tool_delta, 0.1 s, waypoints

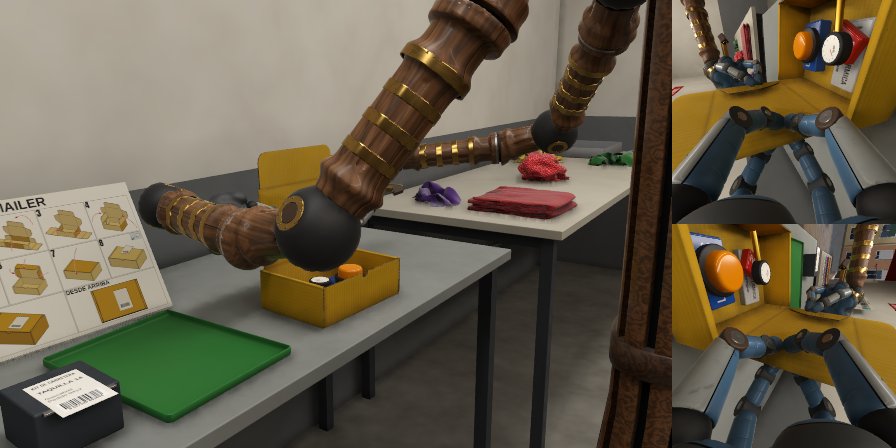R -24 312 1403, -58 38 -72, -72 -65 23, 11, tips 0 -15 175, 14 -2 174, -1 15 173, -13 1 174. L -147 313 1251, 58 38 72, 39 65 -65, 12, tips 0 12 176, 13 1 174, -1 -20 172, -16 -1 176. Base. Camera 1255, -1 23 97, 100 2 0

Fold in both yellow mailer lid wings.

R500501501500500500489t500507497i493501497m502495498r510495494 L500499501500500500488t499491494i494501497m500507496r515504492 B500500500
